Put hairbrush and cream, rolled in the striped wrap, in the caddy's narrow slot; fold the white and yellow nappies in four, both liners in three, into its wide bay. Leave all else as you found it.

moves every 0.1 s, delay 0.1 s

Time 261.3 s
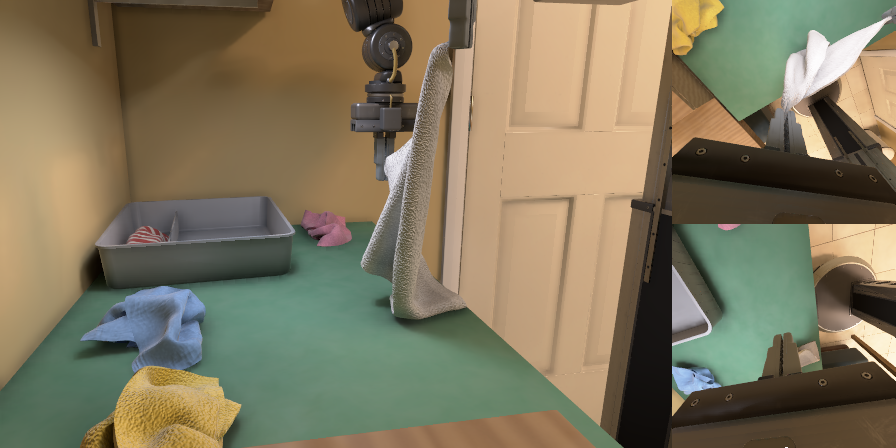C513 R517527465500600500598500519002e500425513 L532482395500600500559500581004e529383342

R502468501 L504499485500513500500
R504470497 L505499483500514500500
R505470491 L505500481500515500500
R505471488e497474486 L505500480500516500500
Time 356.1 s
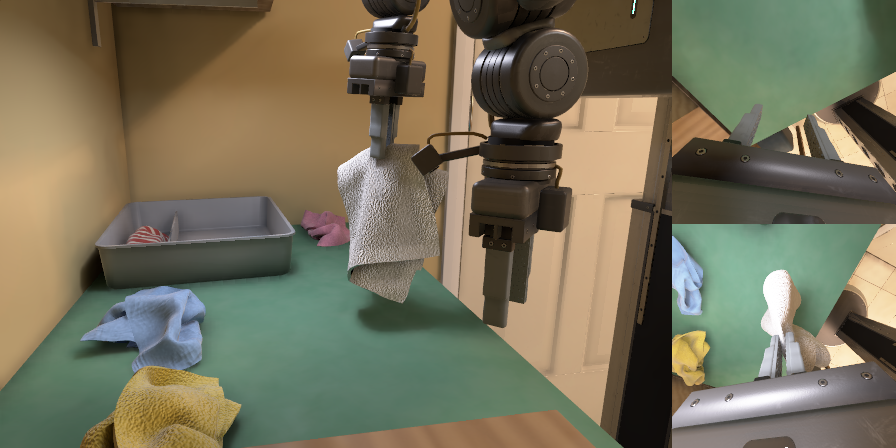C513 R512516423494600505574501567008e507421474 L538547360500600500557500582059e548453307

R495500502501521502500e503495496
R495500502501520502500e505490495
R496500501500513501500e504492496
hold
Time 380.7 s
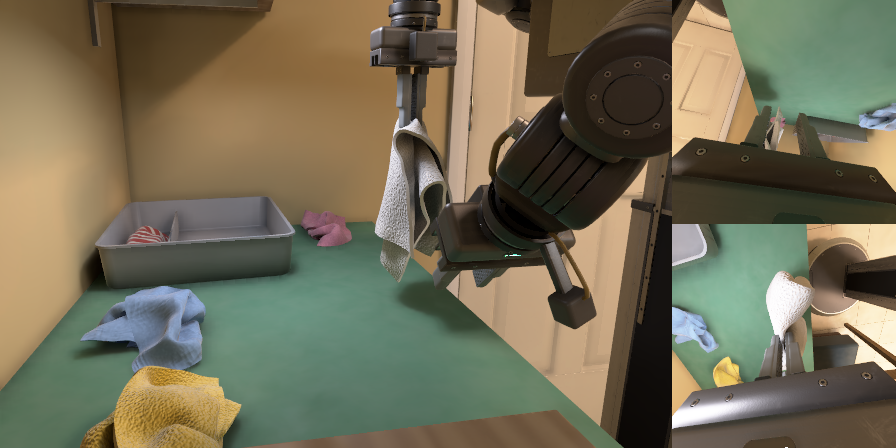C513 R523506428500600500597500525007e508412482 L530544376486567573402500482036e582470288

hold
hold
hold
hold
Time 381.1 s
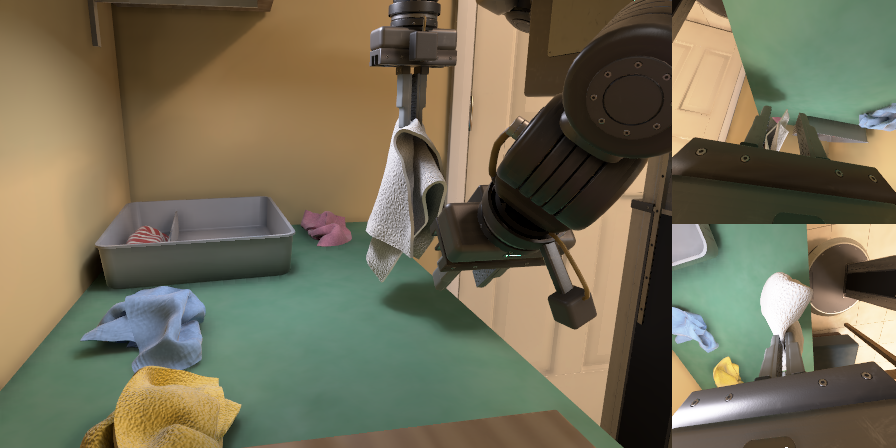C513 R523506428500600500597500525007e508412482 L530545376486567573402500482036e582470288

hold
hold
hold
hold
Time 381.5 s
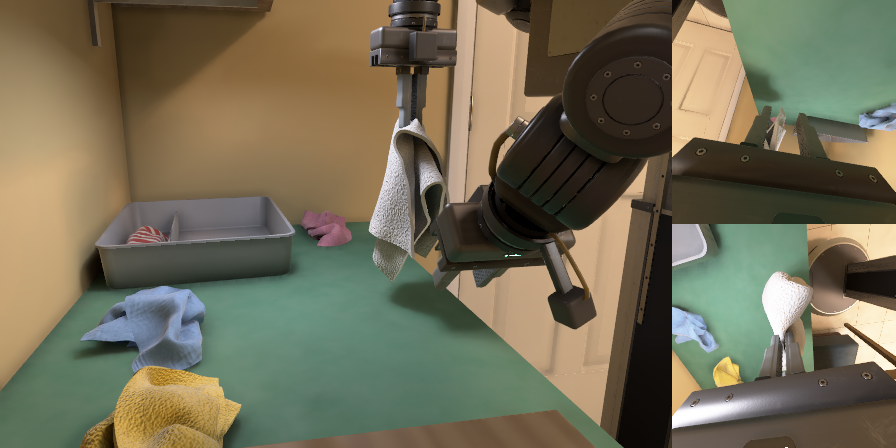C513 R523506428500600500597500525007e508412482 L530544376486567573402500482036e582470288

hold
hold
hold
hold
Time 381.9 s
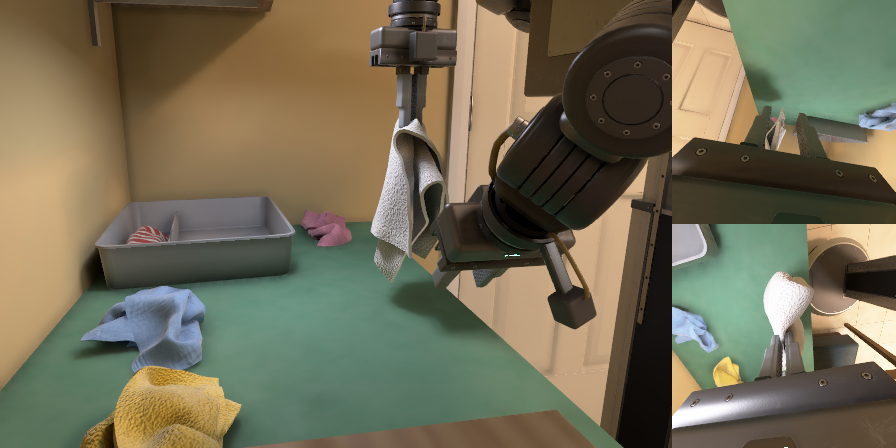C513 R523506428500600500597500525007e508412482 L530544376486567573402500482036e582470288

hold
hold
hold
hold
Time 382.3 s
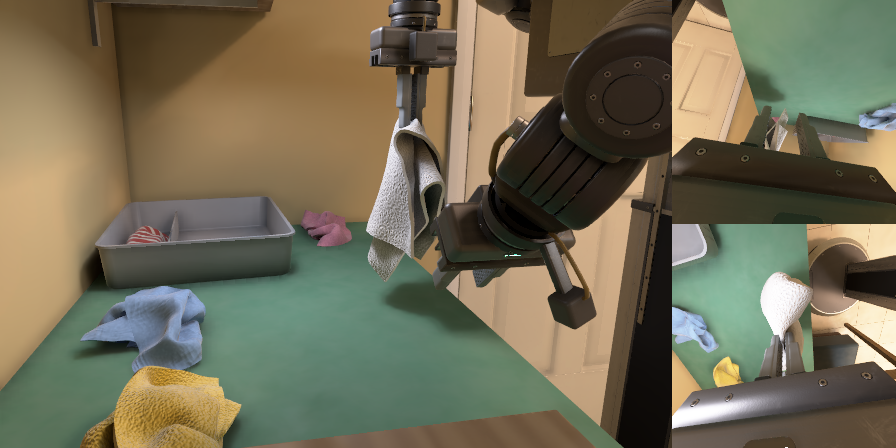C513 R523506428500600500597500525007e508412482 L530544376486567573402500482036e582470288

hold
hold
hold
hold
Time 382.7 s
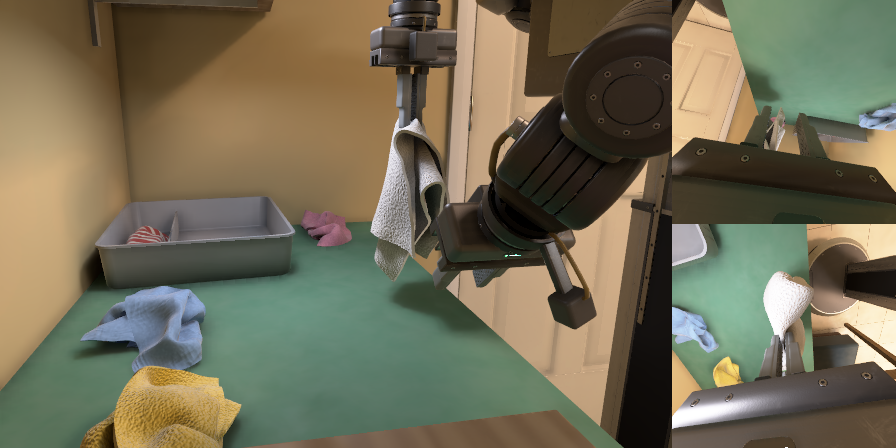C513 R523506428500600500597500525007e508412482 L530544376486567573402500482036e582470288

hold
hold
hold
hold
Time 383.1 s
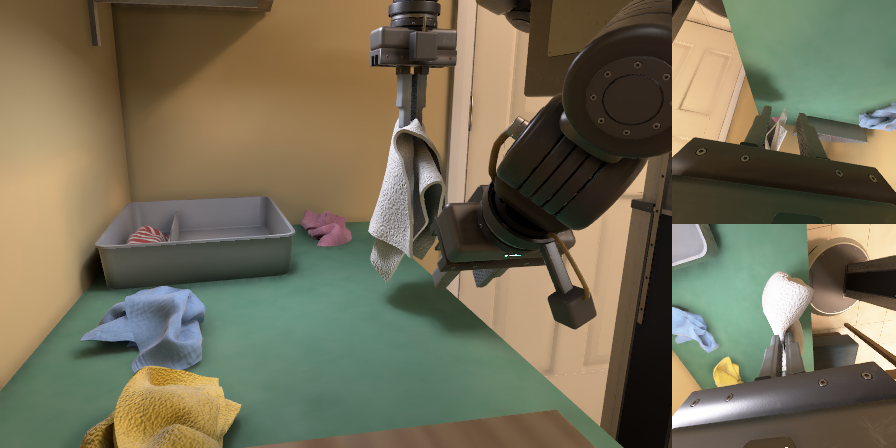C513 R523506428500600500597500525007e508412482 L530544376486567573402500482036e582470288

hold
hold
hold
hold
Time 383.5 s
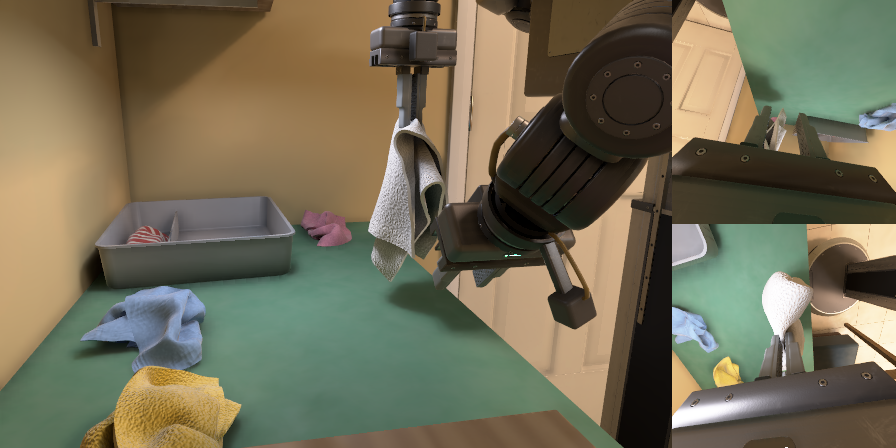C513 R523506428500600500597500525007e508412482 L530544376486567573402500482036e582470288

hold
hold
hold
hold
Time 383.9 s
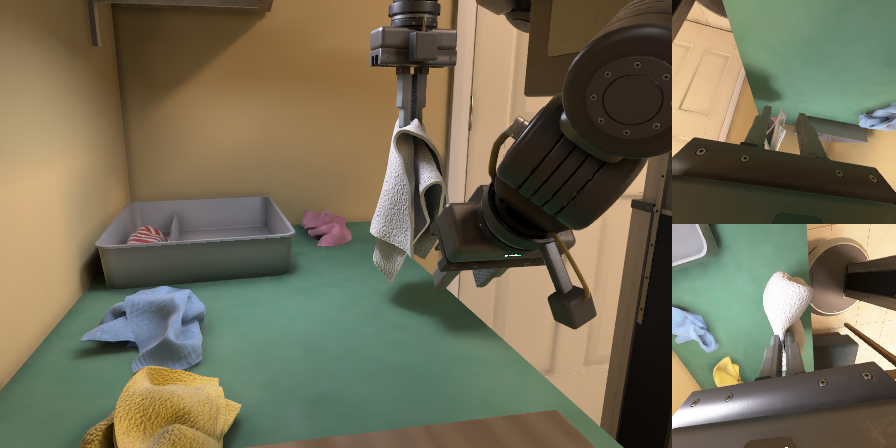C513 R523506428500600500597500525007e508412482 L530544376486567573402500482036e582470288

hold
hold
hold
hold
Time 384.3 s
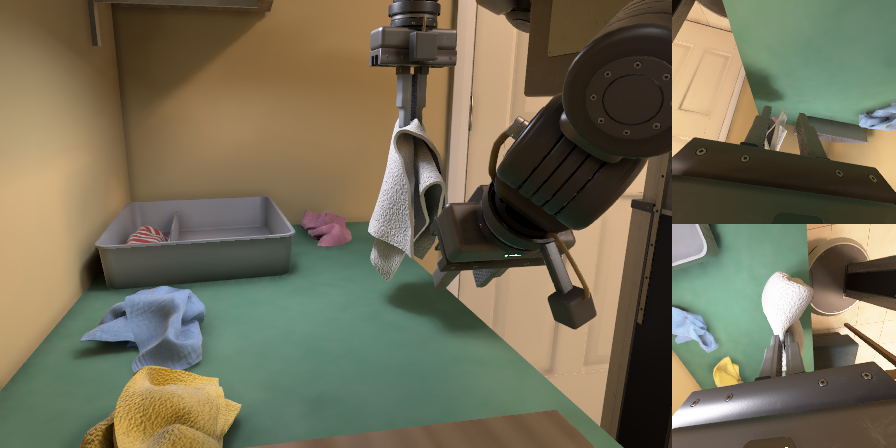C513 R523506428500600500597500525007e508412482 L530544376486567573402500482036e582470288

hold
hold
hold
hold
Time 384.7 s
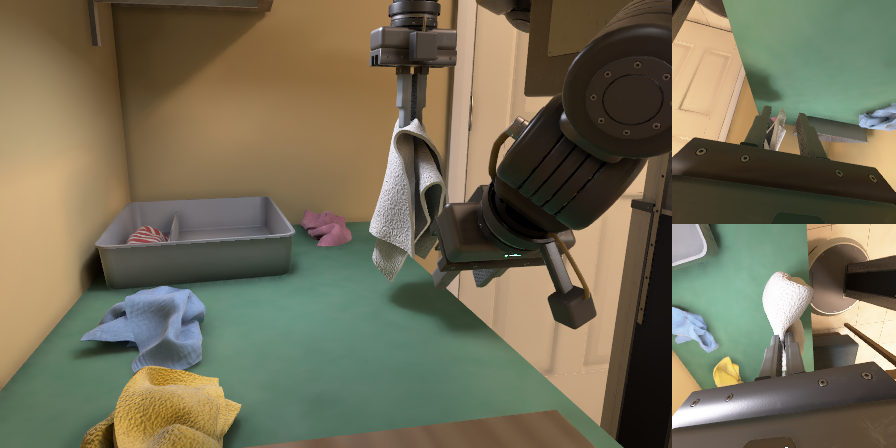C513 R523506428500600500597500525007e508412482 L530544376486567573402500482036e582470288

hold
hold
hold
hold
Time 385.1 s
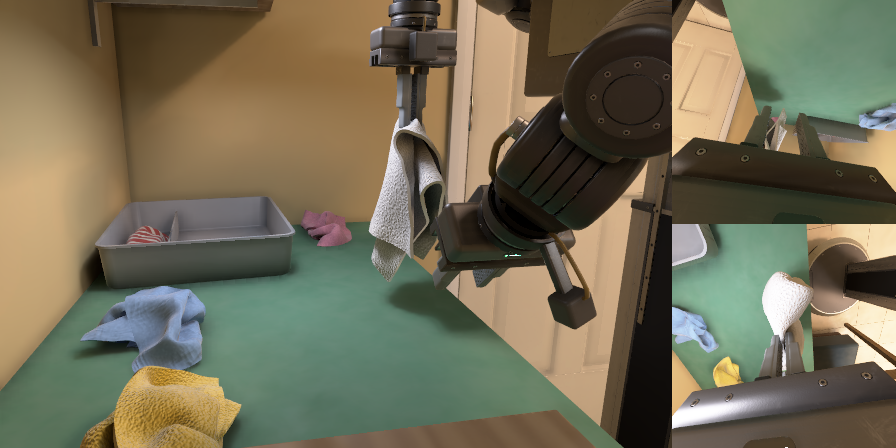C513 R523506428500600500597500525007e508412482 L530544376486567573402500482036e582470288

hold
hold
L499500507500499499497
L498500514500497499494
L496500524500495500500
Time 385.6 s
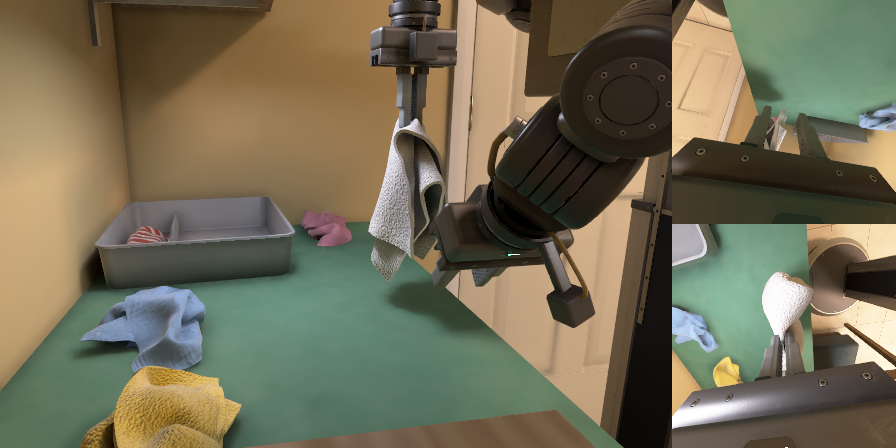C513 R523506427500600500597500525007e508412482 L529545378486567573402501480030e581471288

L495499530500494500496
L495499534500494500500e482511511
L495499534500493500495e480510512
L495500534500493501500
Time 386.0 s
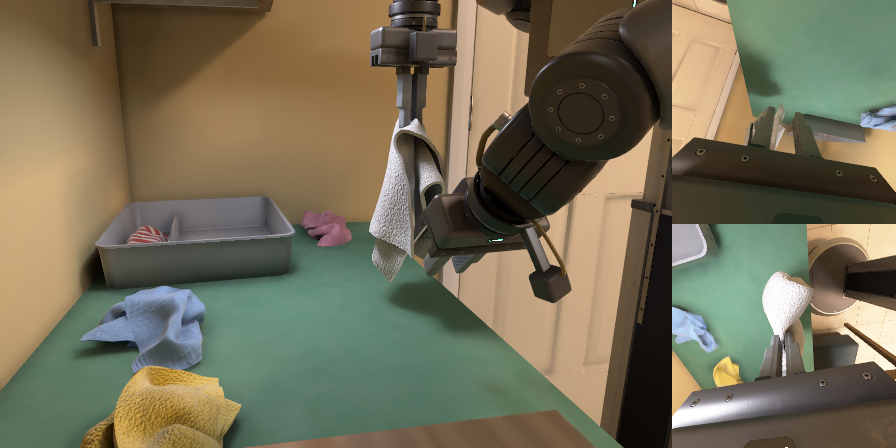C513 R523506428500600500597500525007e508412482 L527545390480567571404501472021e574475292

R500499500 L495500532500493501500
L495502528500495500500
L495503523500497500500
L495505519
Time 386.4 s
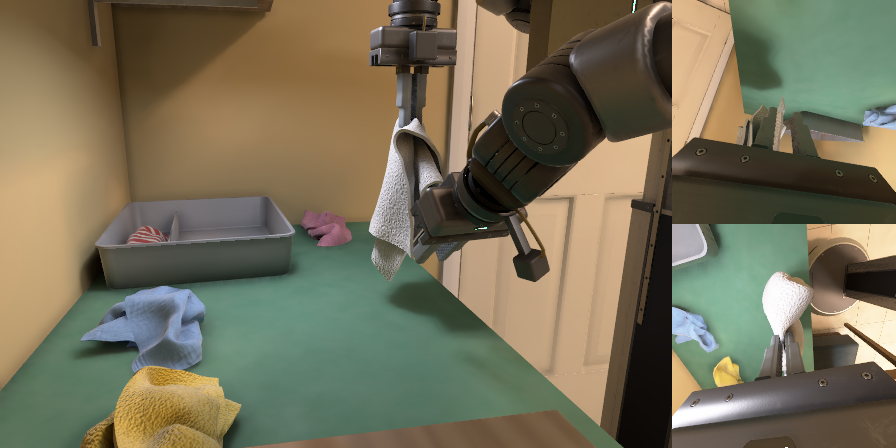C513 R523506427500600500597500525007e508412482 L526545400475567570406500466021e569479297

L496506516
L496507514
L496507513
L496507513
